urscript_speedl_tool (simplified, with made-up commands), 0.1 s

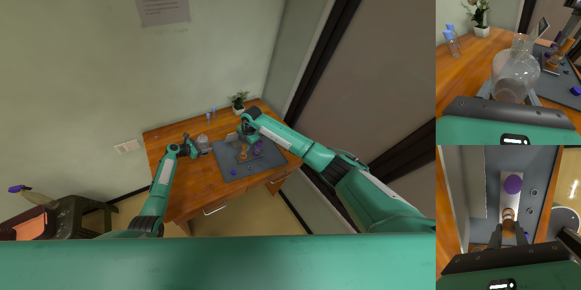R 142 664 509, 0 100 -1, 55 -1 -84, 27. L -65 729 568, 78 36 51, 54 0 -84, 59. Base. Head -1 52. Camera 776, 0 79 62, 100 0 0

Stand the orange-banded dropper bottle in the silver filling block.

right: speedl(in_tool([-0.004, -0.003, -0.001, 0.00, 0.00, 0.00]), a=5)
right: rq_move(207)
left: speedl(in_tool([0.000, 0.000, 0.000, 0.00, 0.00, 0.00]), a=5)
left: rq_move(131)
set_base([0.000, 0.000, 0.00])
set_head([0.00, 0.00])
